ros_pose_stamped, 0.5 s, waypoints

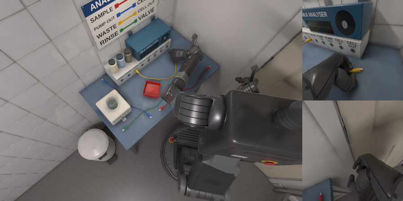R 361 -82 130, 64 30 -71, 25 -95 -17, 9, tips 17 30 106, 18 64 107, 6 44 74, -10 40 66, -22 39 60. L 564 295 -3, 52 5 -85, 10 -100 0, 2, tips 18 -34 106, 19 -60 108, 6 -43 74, -10 -40 66, -21 -39 60. Base. Camera -196 338 958, 37 6 -93, 18 -98 1
right_pose: {position: {x: 0.3611, y: -0.0818, z: 0.1303}, orientation: {x: -0.919, y: -0.088, z: -0.361, w: 0.129}}
right_gripper: {position: 0.0089}
right_thumb: {thumb_x: 0.0168, thumb_y: 0.0300, thumb_z: 0.1058}
right_index: {index_x: 0.0176, index_y: 0.0641, index_z: 0.1075}
right_middle: {middle_x: 0.0064, middle_y: 0.0436, middle_z: 0.0743}
right_ring: {ring_x: -0.0102, ring_y: 0.0401, ring_z: 0.0661}
right_little: {little_x: -0.0215, little_y: 0.0389, little_z: 0.0596}
left_pose: {position: {x: 0.5642, y: 0.2949, z: -0.0034}, orientation: {x: -0.962, y: -0.046, z: -0.269, w: 0.013}}
left_gripper: {position: 0.0022}
left_thumb: {thumb_x: 0.0180, thumb_y: -0.0342, thumb_z: 0.1062}
left_index: {index_x: 0.0185, index_y: -0.0597, index_z: 0.1078}
left_middle: {middle_x: 0.0063, middle_y: -0.0432, middle_z: 0.0739}
left_ring: {ring_x: -0.0098, ring_y: -0.0404, ring_z: 0.0659}
left_little: {little_x: -0.0215, little_y: -0.0391, little_z: 0.0598}
base: {forward: 0.0000, left: 0.0000, turn_left: 0.000}

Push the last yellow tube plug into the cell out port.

right_pose: {position: {x: 0.3611, y: -0.0814, z: 0.1304}, orientation: {x: -0.919, y: -0.087, z: -0.361, w: 0.130}}
right_gripper: {position: 0.0095}
right_thumb: {thumb_x: 0.0169, thumb_y: 0.0298, thumb_z: 0.1059}
right_index: {index_x: 0.0176, index_y: 0.0647, index_z: 0.1066}
right_middle: {middle_x: 0.0064, middle_y: 0.0437, middle_z: 0.0746}
right_ring: {ring_x: -0.0102, ring_y: 0.0399, ring_z: 0.0655}
right_little: {little_x: -0.0213, little_y: 0.0389, little_z: 0.0597}
left_pose: {position: {x: 0.5631, y: 0.2948, z: 0.0092}, orientation: {x: -0.961, y: -0.068, z: -0.268, w: 0.010}}
left_gripper: {position: 0.0000}
left_thumb: {thumb_x: 0.0193, thumb_y: -0.0465, thumb_z: 0.0999}
left_index: {index_x: 0.0211, index_y: -0.0455, index_z: 0.1010}
left_middle: {middle_x: 0.0063, middle_y: -0.0432, middle_z: 0.0713}
left_ring: {ring_x: -0.0098, ring_y: -0.0404, ring_z: 0.0634}
left_little: {little_x: -0.0210, little_y: -0.0391, little_z: 0.0573}
base: {forward: 0.0000, left: -0.0001, turn_left: 0.000}
